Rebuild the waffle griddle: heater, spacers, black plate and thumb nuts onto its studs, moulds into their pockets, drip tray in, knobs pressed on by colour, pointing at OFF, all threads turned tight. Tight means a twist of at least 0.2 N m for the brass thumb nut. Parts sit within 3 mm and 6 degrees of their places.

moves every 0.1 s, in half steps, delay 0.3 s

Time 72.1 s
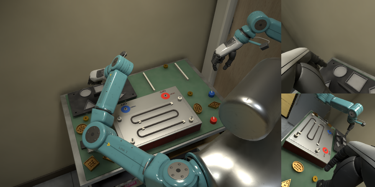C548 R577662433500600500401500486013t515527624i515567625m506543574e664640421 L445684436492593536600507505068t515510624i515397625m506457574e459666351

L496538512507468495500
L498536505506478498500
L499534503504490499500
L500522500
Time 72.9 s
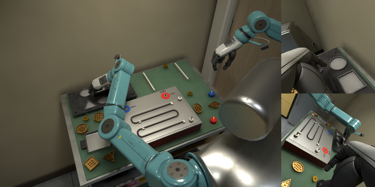C548 R577662433500600500401500486013t515527624i515567625m506543574e664640421 L442700442484591539592500539068t515510624i515397625m506457574e470671362

L500530500t500494501i500505501
L497532499
L500526500i500504500
L500518500i500504500
L500510500i500504500
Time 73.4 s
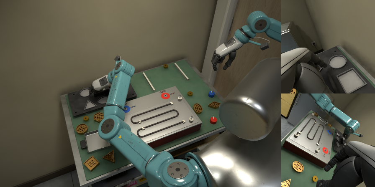C548 R577662433500600500401500486013t515527624i515567625m506543574e664640421 L442703442484591539592500539064t515507624i515399625m506457574e470672361

Lt500505499i500504500
Li500504500
Li500504500
Lt500496501i500502500
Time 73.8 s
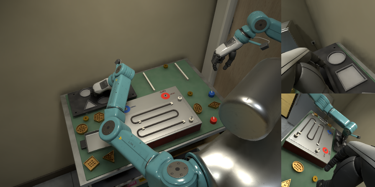C548 R577662433500600500401500486013t515527624i515567625m506543574e664640421 L441706442483591539592500539058t515503626i515405626m506457574e470674361

Lt500482503i500514501m500500498
Lt501467503i502529499m500500497
Lt502459499i503540495m500500497
Li503540494m500500497
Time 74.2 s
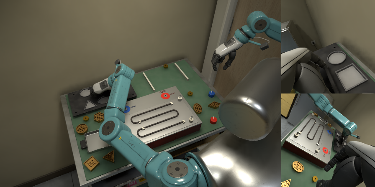C548 R577662433500600500401500486013t515527624i515567625m506543574e664640421 L441707442483591539592500539059t515506625i515408626m506457574e470674361

L501496502499500498500t502464497m501500497
L501478502i503541493m501500497
L502454499m500500497
L505424496t504464498m500500497
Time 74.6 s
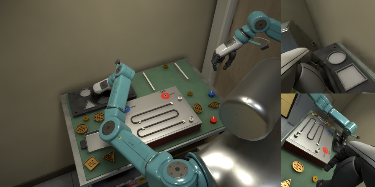C548 R577662433500600500401500486013t515527624i515567625m506543574e664640421 L441707442483591539592501539050t515498626i516410626m506456571e470674361

L511404489
L531416475t506463498i502539494m500500497
L550442462500502500500e482490486
L546468463500514500500e473504474
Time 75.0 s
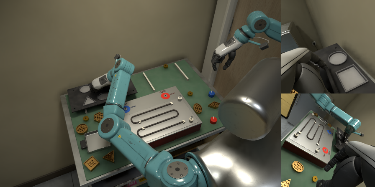C548 R577662434500600500401500486013t515527624i515567625m506543574e664640421 L442700442484591538592500539050t513499626i516411626m506456567e470671362

L532480473500528500500m500499498e467508465
L526490477500536500500e467510459
L526490477500538500500e468508456
L526488477500538500500e468506456
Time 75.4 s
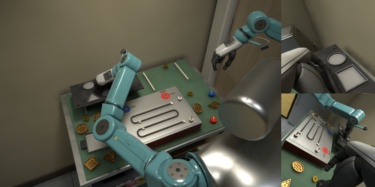C548 R577662434500600500401500486013t515527624i515567625m506543574e664640421 L451687435486591540595500532051t515499626i515411626m506456565e466668359

L524488480499538498500e471504458
L524490480499540498500e474502459
L524488480502540499500e475502458
L524488478502538499500e478502459
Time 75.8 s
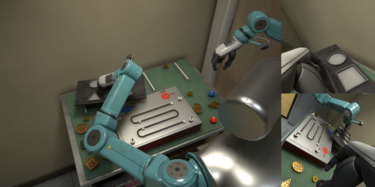C548 R577662434500600500401500486013t515527624i515567625m506543574e664640421 L456686431498591542600500505051t515499626i515411626m506455563e459670350

L523488481500538500500e479498461
L524488480500538500500e481496460
L524488480500540500500e481496462
L524486480499540498500e483496461
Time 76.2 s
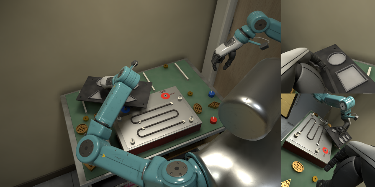C548 R577662434500600500401500486013t515527624i515567625m506543574e664640421 L462685427510591541597500477051t515499626i515411626m506455563e454671341

L523488481499538498500e485494465
L523488483502538499500e486494465
L523488483502538499500e488496468
L523486483500538500500e489492470
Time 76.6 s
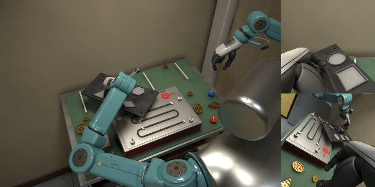C548 R577662434500600500401500486013t515527624i515567625m506543574e664640421 L467683423521591536587500450051t515499626i515411626m506455563e450671333

L523490481500538500500
L523488483500540500500
L525488482499540498500
L523488483499538498500t502463498
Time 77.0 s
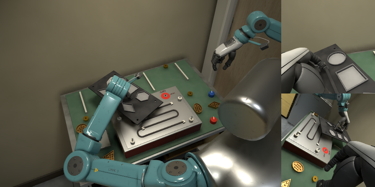C548 R577662434500600500401500486013t515527624i515567625m506543574e664640421 L473682419530591529569500428051t515499626i515411626m506455563e448670327

L523488483502538499500
L525488482502538499500
L527488481500538500500
L527488481500538500500
